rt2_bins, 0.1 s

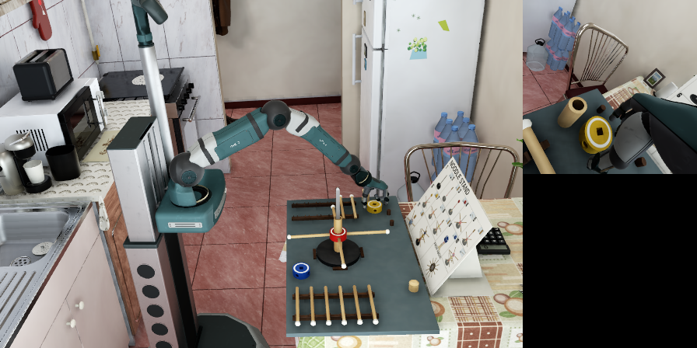R 697 266 48, -1 2 -100, 94 33 0, 48, tips 16 4 125, 15 90 125, 6 44 74. Base. Camera 531 -1474 1192, -13 86 -50, 99 11 -8

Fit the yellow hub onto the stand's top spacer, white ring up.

0 127 130 124 128 128 128 138 128 131 128 128 124 128 128 128 128 128 128 128
